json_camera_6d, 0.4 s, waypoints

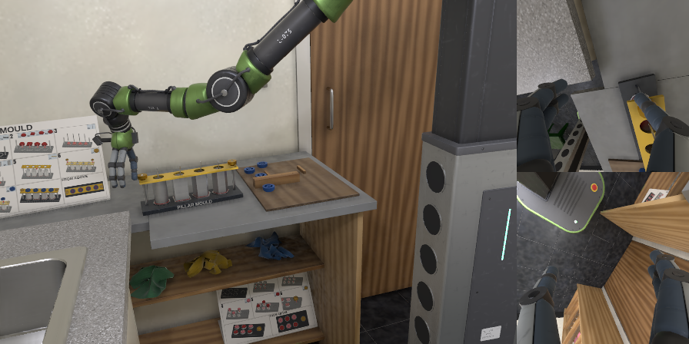R 585 54 1191, -15 83 54, -75 -45 48, 126, tips 0 -75 146, 12 74 147, -12 74 147. L -380 19 1196, 4 99 16, 9 -16 98, 96, tips 0 55 146, 12 -58 147, -12 -58 147. Base. Camera 1384, -6 -94 -33
{"right": {"position": [0.585, 0.054, 1.191], "rotation": [-0.641, 0.333, -0.691, -0.753, -0.446, 0.484], "gripper": 0.126, "thumb": [0.000, -0.075, 0.146], "index": [0.012, 0.074, 0.147], "middle": [-0.012, 0.074, 0.147]}, "left": {"position": [-0.380, 0.019, 1.196], "rotation": [-0.995, 0.027, 0.097, 0.092, -0.159, 0.983], "gripper": 0.096, "thumb": [0.000, 0.055, 0.146], "index": [0.012, -0.058, 0.147], "middle": [-0.012, -0.058, 0.147]}, "base": [0.000, 0.000, 0.000]}

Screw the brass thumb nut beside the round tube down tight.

{"right": {"position": [0.585, 0.054, 1.192], "rotation": [-0.642, 0.331, -0.692, -0.752, -0.447, 0.484], "gripper": 0.126, "thumb": [0.000, -0.075, 0.146], "index": [0.012, 0.074, 0.147], "middle": [-0.012, 0.074, 0.147]}, "left": {"position": [-0.363, 0.008, 1.224], "rotation": [-0.995, 0.024, 0.097, 0.092, -0.162, 0.982], "gripper": 0.102, "thumb": [0.000, 0.062, 0.145], "index": [0.012, -0.058, 0.147], "middle": [-0.012, -0.058, 0.147]}, "base": [0.000, 0.000, 0.000]}
